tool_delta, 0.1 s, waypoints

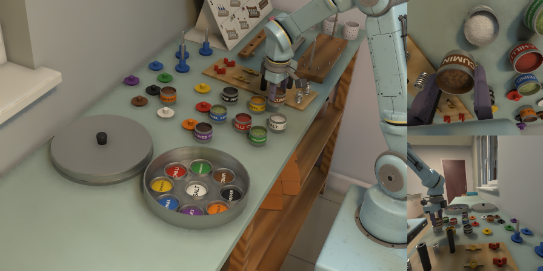R 237 830 1329, 0 100 0, -63 0 -78, 47. Camera 920, 3 59 80, 100 -5 0

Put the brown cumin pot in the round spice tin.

R521608480500501476490
